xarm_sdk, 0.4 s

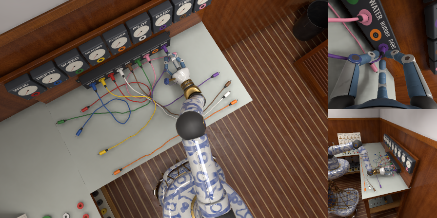R 720 -192 911, 100 -1 -9, 4 -85 52, 17, tips 0 -17 147, 14 8 147, -14 8 146. Base. Camera 342 50 2018, 16 -9 -98, -50 -87 0
arm.set_servo_cartesian([719.9, -191.6, 910.9, 99.4, -58.2, 81.6])
arm.set_gripper_position(101)
arm.move_thumb(0.0, -17.0, 146.8)
arm.move_index(13.6, 7.9, 146.6)
arm.move_middle(-14.4, 8.2, 146.4)
base.move(0.0, 0.0, 0.0)

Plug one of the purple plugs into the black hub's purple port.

arm.set_servo_cartesian([713.4, -191.3, 916.9, 99.4, -58.2, 81.5])
arm.set_gripper_position(96)
arm.move_thumb(0.0, -16.1, 145.9)
arm.move_index(13.5, 8.2, 146.7)
arm.move_middle(-13.4, 8.2, 146.4)
